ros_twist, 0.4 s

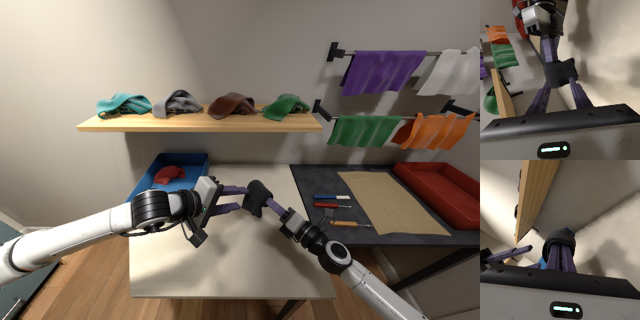R 524 -72 142, 78 63 0, 32 -40 -86, 4. L 479 0 175, 53 -65 -54, -34 42 -84, 49. Base. Head 0 38. Camera 156 0 577, 79 0 -61, 0 -100 0

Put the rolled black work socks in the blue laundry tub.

right_twist: {linear: {x: 0.000, y: 0.000, z: 0.000}, angular: {x: 0.00, y: 0.00, z: 0.00}}
right_gripper: {position: 0.004}
left_twist: {linear: {x: 0.027, y: -0.014, z: 0.062}, angular: {x: 0.46, y: 0.36, z: -0.01}}
left_gripper: {position: 0.092}
cmd_vel: {linear: {x: 0.000, y: 0.000}, angular: {z: 0.000}}
head: {pan: 0.00, tilt: 0.00}
